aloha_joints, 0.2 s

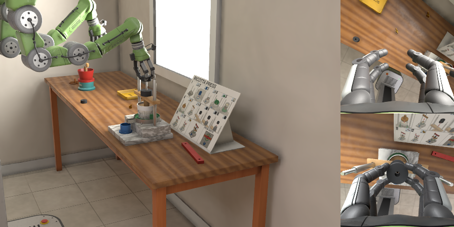R joints -8 12 68 35 137 124 -133, 643 -123 1052, 26 3 -97, 12 -99 0, 30, tips 19 -23 146, 18 23 146, -18 23 146, -18 -22 146. L joints 9 -9 88 52 56 -143 166, 566 276 1130, 34 6 -94, 46 -88 12, 42, tips 18 29 147, 18 -29 147, -18 -29 146, -18 29 146. Torso joints 774. Base. Camera -228 -2110 1540, 43 85 -30, 89 -45 0
[0.160, -0.159, 1.529, 0.912, 0.976, -2.488, 2.891, 0.33, 0.018, 0.029, 0.147, 0.018, -0.029, 0.147, -0.018, -0.029, 0.146, -0.018, 0.029, 0.146, -0.133, 0.202, 1.193, 0.610, 2.386, 2.161, -2.313, 0.24, 0.019, -0.023, 0.146, 0.018, 0.023, 0.146, -0.018, 0.023, 0.146, -0.018, -0.022, 0.146, 0.774, 0.000, 0.000, 0.000]

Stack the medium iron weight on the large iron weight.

[0.161, -0.159, 1.530, 0.912, 0.977, -2.489, 2.891, 0.34, 0.018, 0.029, 0.147, 0.018, -0.029, 0.147, -0.018, -0.029, 0.147, -0.018, 0.030, 0.146, -0.133, 0.184, 1.165, 0.634, 2.412, 2.118, -2.288, 0.12, 0.018, -0.006, 0.140, 0.018, -0.003, 0.136, -0.018, -0.001, 0.138, -0.018, 0.002, 0.137, 0.774, 0.000, 0.000, 0.000]
